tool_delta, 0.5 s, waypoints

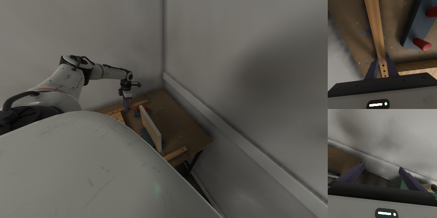R 300 105 -36, 46 77 45, 71 0 -71, 128. L -285 571 580, -23 97 -12, 49 0 -87, 27. Base. Head 45 45. Camera 1347, 0 71 71, 100 0 0

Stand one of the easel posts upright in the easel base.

R500500500 L491503462499500500473 B500500500 E499500
